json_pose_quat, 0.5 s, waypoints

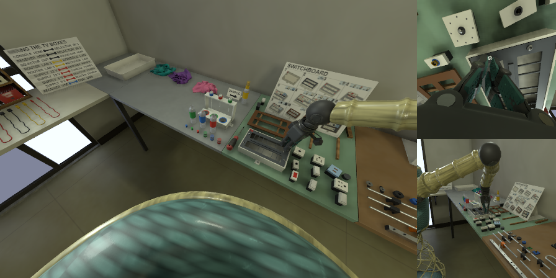R 629 -210 57, 11 9 -99, -68 74 -1, 7. Base. Camera 123 24 602, 60 20 -77, 31 -95 0
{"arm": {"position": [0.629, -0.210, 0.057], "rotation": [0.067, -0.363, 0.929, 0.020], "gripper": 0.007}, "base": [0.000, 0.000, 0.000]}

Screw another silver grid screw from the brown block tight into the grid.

{"arm": {"position": [0.629, -0.212, 0.057], "rotation": [0.065, -0.357, 0.932, 0.019], "gripper": 0.023}}
